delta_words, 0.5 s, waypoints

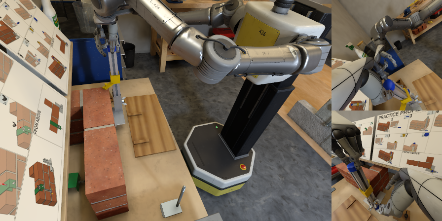R -210 427 794, 40 78 -47, -84 11 -54, 28, tips 14 20 134, 17 82 135, 7 47 81, -11 43 72. L -177 348 684, 0 100 0, 40 0 -92, 14, tips 15 -29 133, 16 -72 135, 7 -48 68, -11 -47 61. Base. Camera 732, 6 70 71, 100 -9 0

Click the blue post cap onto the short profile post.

R near 1 tipaway 0 close 1t500500500m499500500r500500499 L left 2 up 2 near 1 tipaway 0 close 13t503470489i506531488r500500500 B500501500
